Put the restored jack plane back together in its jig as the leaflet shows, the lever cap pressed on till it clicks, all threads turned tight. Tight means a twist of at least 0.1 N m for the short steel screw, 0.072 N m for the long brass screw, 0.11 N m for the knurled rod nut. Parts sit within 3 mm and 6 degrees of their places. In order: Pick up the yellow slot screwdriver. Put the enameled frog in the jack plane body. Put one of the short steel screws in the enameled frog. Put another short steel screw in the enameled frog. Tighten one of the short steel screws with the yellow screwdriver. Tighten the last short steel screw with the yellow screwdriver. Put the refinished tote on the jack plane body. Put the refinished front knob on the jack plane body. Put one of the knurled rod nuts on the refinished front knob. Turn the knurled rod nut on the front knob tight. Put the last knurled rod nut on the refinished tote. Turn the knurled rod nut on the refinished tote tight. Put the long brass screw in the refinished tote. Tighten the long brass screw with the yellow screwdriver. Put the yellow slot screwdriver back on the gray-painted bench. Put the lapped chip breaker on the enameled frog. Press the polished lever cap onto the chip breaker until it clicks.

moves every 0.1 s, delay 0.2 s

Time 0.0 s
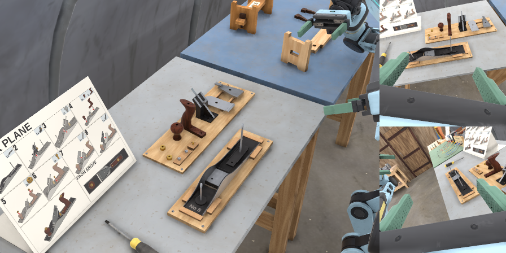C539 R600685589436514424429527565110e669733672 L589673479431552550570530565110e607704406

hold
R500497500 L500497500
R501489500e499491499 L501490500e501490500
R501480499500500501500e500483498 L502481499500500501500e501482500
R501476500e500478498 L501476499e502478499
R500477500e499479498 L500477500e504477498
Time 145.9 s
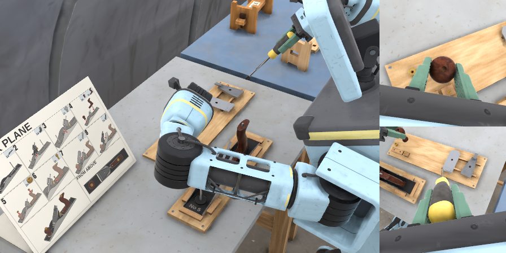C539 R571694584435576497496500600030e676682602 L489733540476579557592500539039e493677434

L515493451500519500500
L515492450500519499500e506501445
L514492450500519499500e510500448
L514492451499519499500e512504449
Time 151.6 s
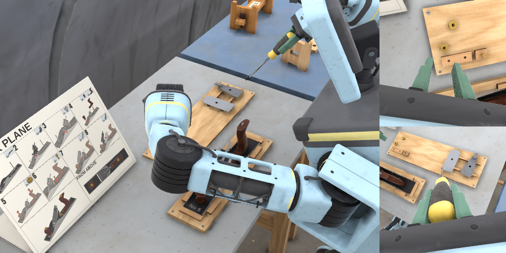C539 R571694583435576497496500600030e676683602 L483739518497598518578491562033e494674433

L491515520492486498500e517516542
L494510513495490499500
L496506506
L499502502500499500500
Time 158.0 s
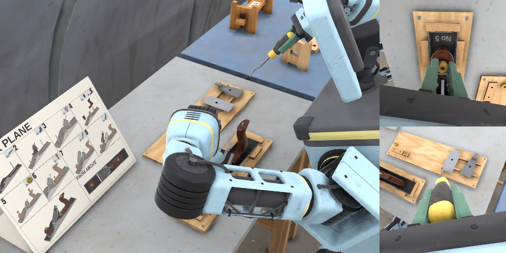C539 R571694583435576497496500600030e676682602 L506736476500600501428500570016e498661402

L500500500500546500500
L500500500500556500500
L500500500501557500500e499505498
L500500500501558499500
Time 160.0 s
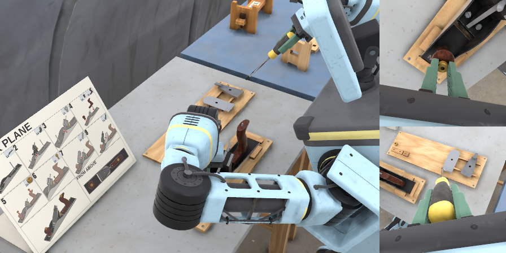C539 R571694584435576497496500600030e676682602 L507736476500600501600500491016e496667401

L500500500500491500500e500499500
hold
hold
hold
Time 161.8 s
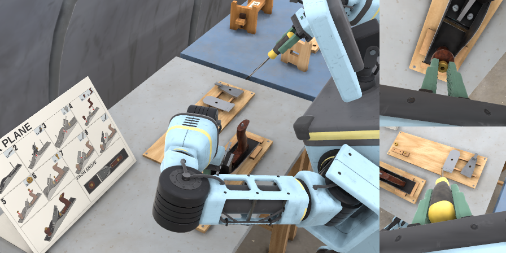C539 R571694583435576497496500600030e676682602 L507736476501600501594500466016e496668401

L500500500500505500500
L500500500500509500500
L499500500500507500500
hold
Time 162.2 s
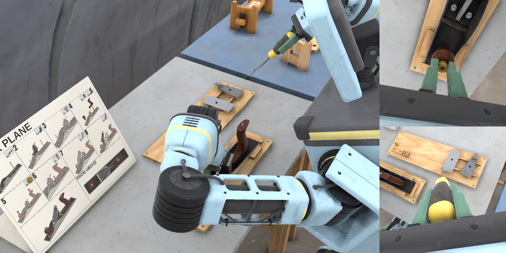C539 R571694583435576497496500600030e676682602 L507736476501600501592500461016e496669401

hold
L500500500500504500500
L500500500500508500500
L500500500500507500500
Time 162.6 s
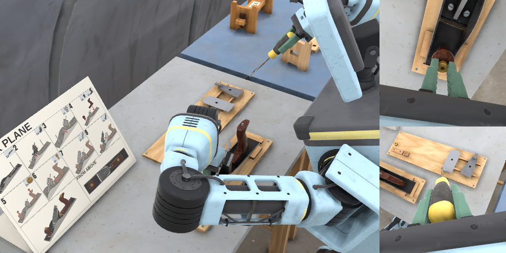C539 R571694583435576497496500600030e676682602 L507736476501600501590500457016e496669401

hold
hold
L500500500500500500510
hold
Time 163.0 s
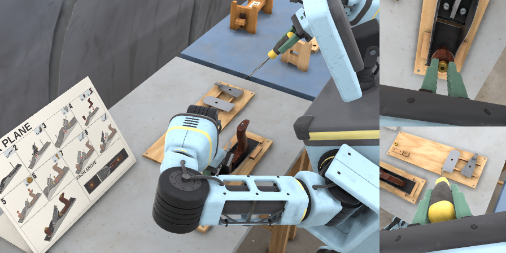C539 R571694583435576497496500600030e676682602 L507736476501600501586500450016e496669401

hold
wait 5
L500500500500476500500e501496500
L500500500500453500500
L500500499500446500500e502494501
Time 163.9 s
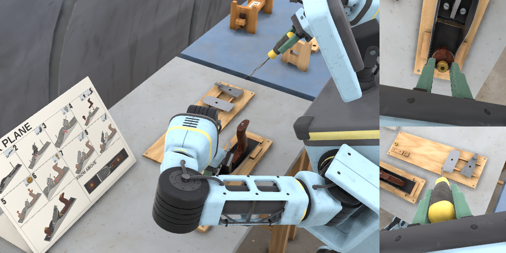C539 R571694583435576497496500600030e676682602 L507736476501600501586500450026e496669401

L500500500499445500500
L500500500499445500500
L500500500500445500500e501496499
L500500500500444500500
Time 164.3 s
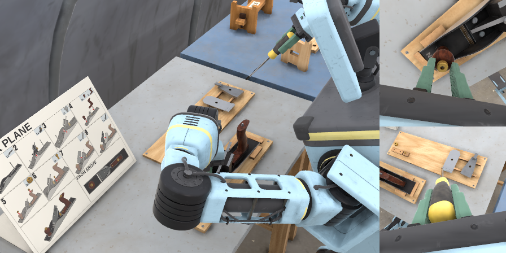C539 R571694583435576497496500600030e676682602 L507736476501600501597499524026e496667401

L500500500499444500500e502492503
L500501500499445500500
L500500500500445500500
L500500499500444500500e502493500
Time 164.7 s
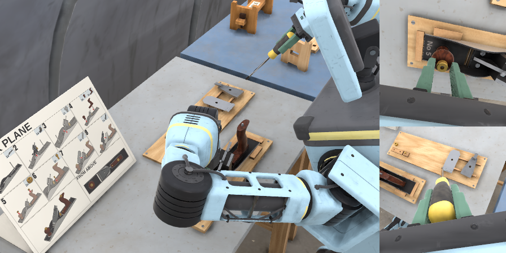C539 R571694583435576497496500600030e676682602 L507736476500600501547499588026e497665402

L500500499499445500500
L500500500499444500500
L500500500499449500500
L500500500500469500500
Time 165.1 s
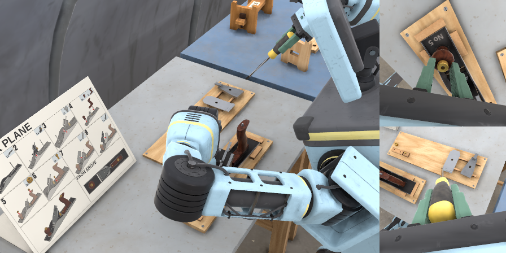C539 R571694583435576497496500600030e676682602 L507736476500600501465499594026e498662402

L500500500500489500500
hold
L500500500500500500500
hold
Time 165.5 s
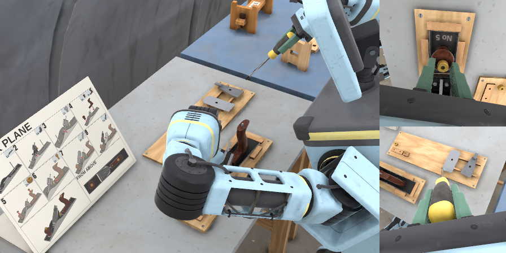C539 R571694583435576497496500600030e676682602 L507736476500600501425499566026e498662402

L500500500500500500484
hold
L500499500
hold
L500499500500504500500e501496499
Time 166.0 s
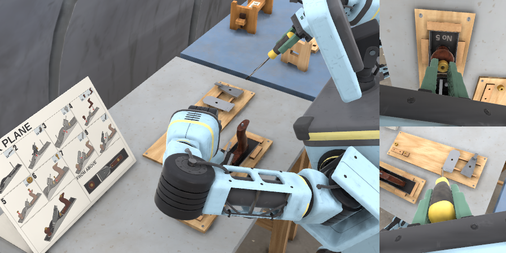C539 R571694583435576497496500600029e676682602 L507736476500600501425499566017e498662402

L500499500500525500500e500499499
L500499500500547500504
L500499500501556500500
L500499500501557500500e499505498
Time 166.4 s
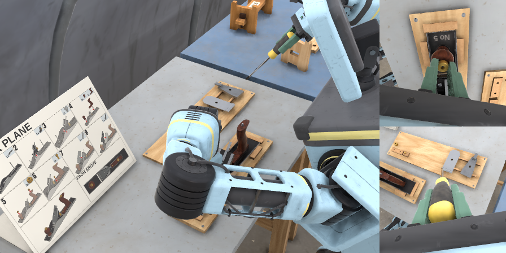C539 R571694583435576497496500600029e676682602 L507736476500600501445499583017e498661402

L500499500501558500500
L500499500501558500500e499505498
L500499500501558500500
L500499500501559500500e499505498
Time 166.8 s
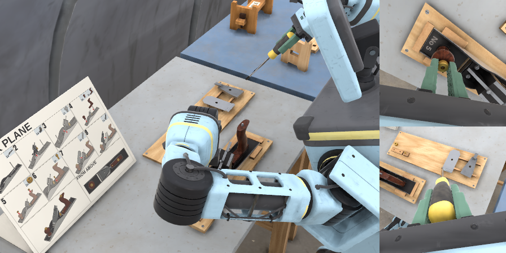C539 R571694583435576497496500600029e676682602 L507736476500600501528499596017e497664401

L500499501501558500500
L500499501501557500500e499504499
L500499501501558500500
L500499501501559500500e500502501
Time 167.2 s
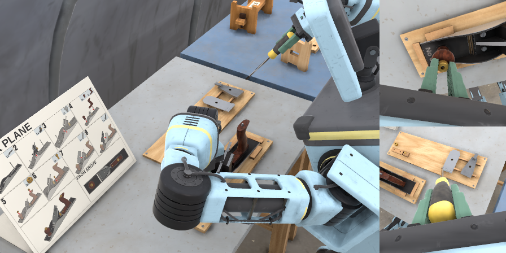C539 R571694583435576497496500600029e676682602 L507736476501600501592499539017e496667401

L500499501501558500500
L501499501501558500500
L501499501501558500500e499504499
L501499501501559500500
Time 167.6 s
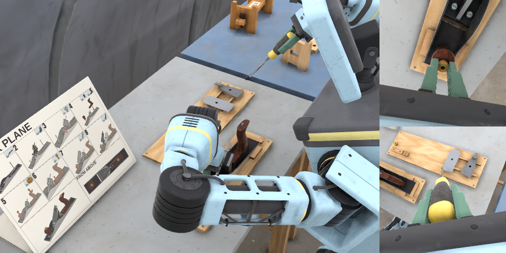C539 R571694583435576497496500600029e676683602 L506736476501600501589500454017e496668401

L501499501501558500500e499504499
L501499501501558500500
L501499501501558500500e500502500
L501499500501558500500
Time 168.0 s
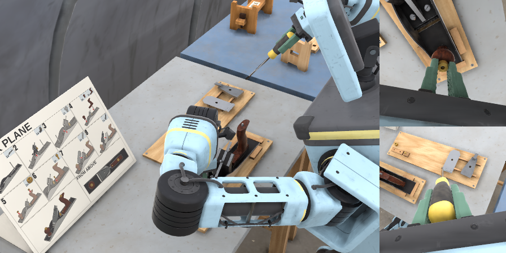C539 R571693583435576497496500600029e676682602 L506736476500600501520501402017e496671400

L501499500501558500500e500503499
L501499501500558500500
L501499501500558500500e499502501
L500499501501554500500
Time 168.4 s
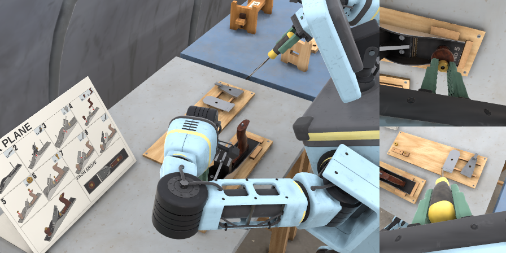C539 R571694583435576497496500600029e676683602 L506736476500600502437501423017e495672400

L500499500501535500500
hold
hold
hold
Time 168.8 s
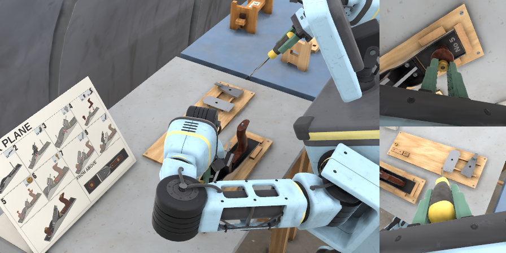C539 R571694583435576497496500600029e676682602 L506736476500600502403501475017e495674400

hold
hold
L501498500
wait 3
L501498500500500500510
L500498500
hold
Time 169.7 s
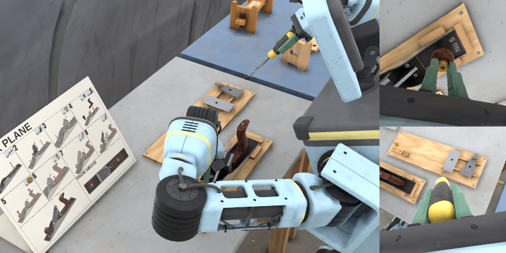C539 R571694583435576497496500600029e676682602 L506736476500600502403501474016e495674400

hold
L500500499499487500500
L500500499499463500500e501495502
L500500500500447500500
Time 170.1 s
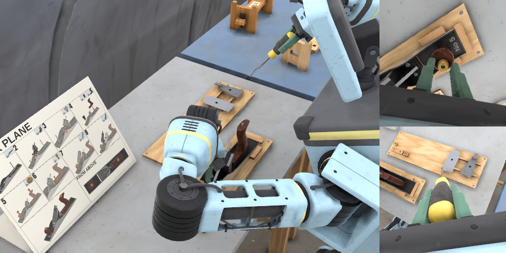C539 R571694583435576497496500600029e676682602 L507736476500600502403501475026e495674400

L500500500500443500500
L500500500500442499500e501496499
L500500500500441499500
L500500500499442500500e501494502
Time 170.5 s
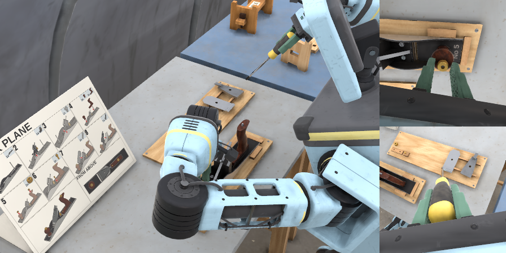C539 R571694583435576497496500600029e676682602 L507736476500600501442501419026e495672400

L500500500499441500500
L500500500500441500500
L500500500500442500500e501495499
L500500500499442500500
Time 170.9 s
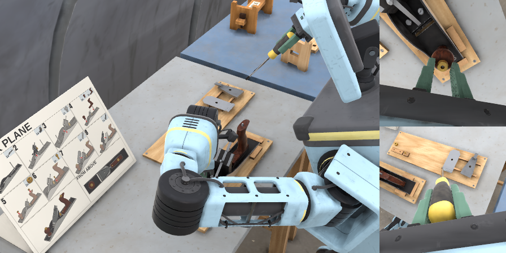C539 R571694583435576497496500600029e676683602 L507736476500600501527501404026e496670400

L500500500499441500500
L500501499500442500500e502494500
L500500500500442500500
L500499500500442500500
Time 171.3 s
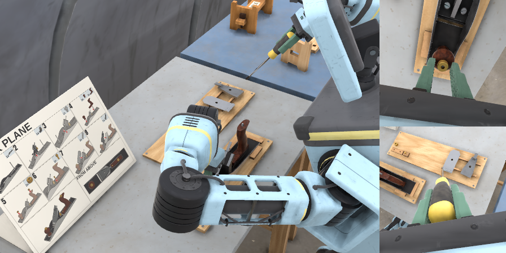C539 R571694583435576497496500600029e676682602 L507736476500600501592500461026e496669401

L500499500500442500500e501496500
L500500500499442500500
L500500500499441500500e501494502
L500501500499441500500
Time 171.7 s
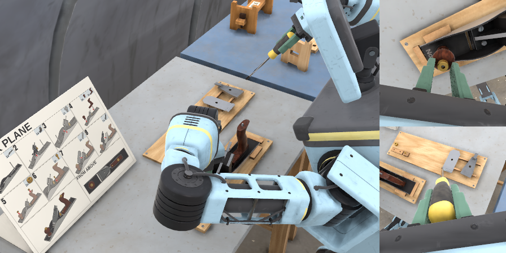C539 R571694583435576497496500600029e676682602 L506736476500600502589499546026e497666401

L500500500500442500500e502493501
L500500500500441500500
L500499500500441500500
L500500500499442500500e502492502
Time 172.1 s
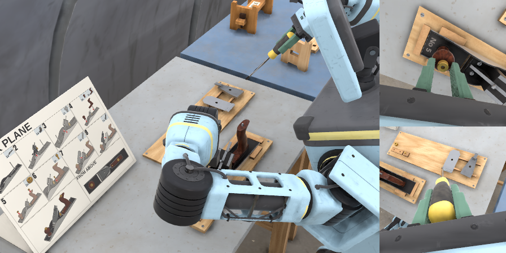C539 R571694583435576497496500600029e676682602 L506736476500600501520499598026e497664401

L500500499499442499500
L500500500500455500500
L500500500500477500500
hold
